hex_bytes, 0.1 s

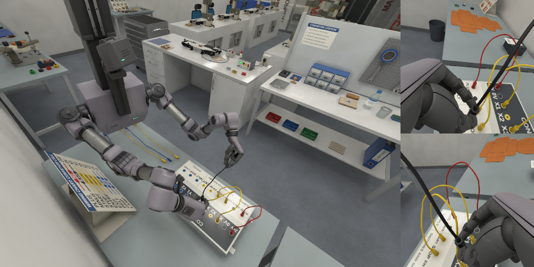R 50 702 351, 29 71 65, 81 18 -56, 1, tips 12 36 124, 21 59 125, 5 44 67, -12 41 59, -28 39 54. L 182 701 538, -46 70 -54, -85 -18 49, 1, tips 12 -34 125, 21 -57 126, 5 -44 66, -12 -42 59, -28 -39 53. Base. Camera 936, 4 68 73, 100 -6 0

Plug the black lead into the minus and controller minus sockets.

800800800800800800FFF800800800800800800800800800800800800800800800800800800800800800FFF80080080080080080080080080080080080080080080086B7AB84A
